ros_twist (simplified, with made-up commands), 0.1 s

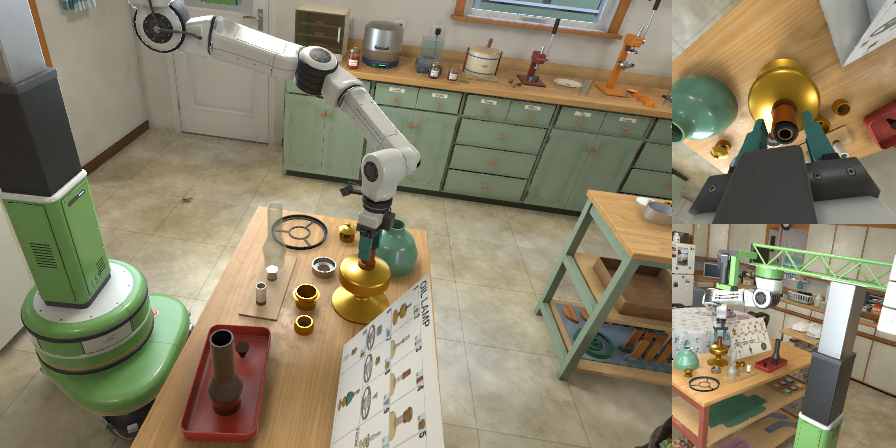R 875 -229 187, 0 -1 -100, -41 -91 0, 52. Base. Camera 782 -1097 840, 0 83 -56, 99 6 9

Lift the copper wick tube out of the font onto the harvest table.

twist: {linear: {x: 0.000, y: 0.000, z: 0.000}, angular: {x: 0.00, y: 0.00, z: 0.00}}
gripper: {position: 0.030}
cmd_vel: {linear: {x: 0.000, y: 0.000}, angular: {z: 0.00}}
